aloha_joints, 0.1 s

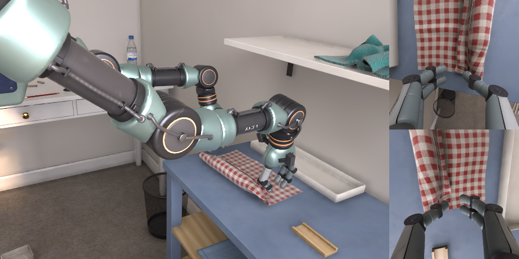R joints 44 -6 45 5 -76 2, 680 -138 44, 21 18 -96, 98 -1 21, 20, tips 0 -19 146, 12 18 147, -12 18 146. L joints 46 -7 41 5 -79 6, 670 132 43, 14 -17 -98, -99 -5 -13, 29, tips 0 24 145, 12 -22 147, -12 -22 146. Torso joints 727. Base. Camera 73 -690 529, 49 78 -39, 85 -52 3
[0.805, -0.114, 0.721, 0.081, -1.370, 0.104, 0.23, 0.000, 0.024, 0.145, 0.012, -0.022, 0.147, -0.012, -0.022, 0.146, 0.770, -0.104, 0.777, 0.092, -1.326, 0.041, 0.16, 0.000, -0.019, 0.146, 0.012, 0.018, 0.147, -0.012, 0.018, 0.146, 0.727, 0.000, 0.000, 0.000]

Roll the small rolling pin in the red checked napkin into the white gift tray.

[0.726, -0.097, 0.917, 0.076, -1.490, 0.095, 0.24, 0.000, 0.024, 0.145, 0.012, -0.023, 0.146, -0.012, -0.023, 0.146, 0.638, -0.091, 1.048, 0.083, -1.413, 0.035, 0.16, 0.000, -0.019, 0.146, 0.012, 0.019, 0.147, -0.012, 0.018, 0.146, 0.727, 0.000, 0.000, 0.000]
